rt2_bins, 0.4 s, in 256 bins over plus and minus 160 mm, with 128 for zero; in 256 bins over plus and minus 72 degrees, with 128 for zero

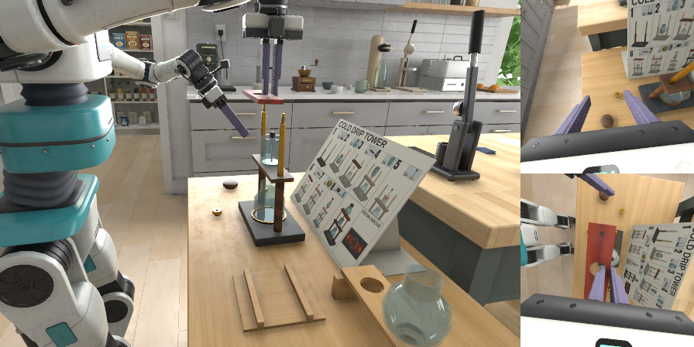R 503 -64 361, -1 -1 -100, 100 -10 -1, 11. L 503 199 212, 61 -5 -79, -9 -100 -1, 80. Base. Camera 245 -810 448, 29 89 -35, 95 -30 3

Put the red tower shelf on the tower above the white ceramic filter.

0 152 130 118 129 128 132 254 128 128 128 128 128 128 96 128 128 128
